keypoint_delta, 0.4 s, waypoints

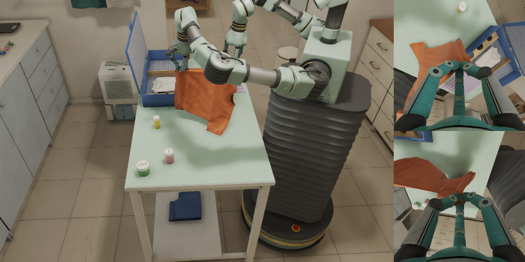R 150 695 1255, -12 99 -1, 92 11 -38, 3, tips 0 -6 148, 9 7 148, -9 7 148. L -75 717 1243, -13 99 11, -97 -15 18, 1, tips 0 9 148, 8 -4 149, -7 -4 149. Base. Camera 1855, 0 66 75, 100 1 0

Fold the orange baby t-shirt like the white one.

R505465510504500498496500502t500512493i489491493m512491493 L504466511497498507487498509t500488494i485508491m516509491 B500500500
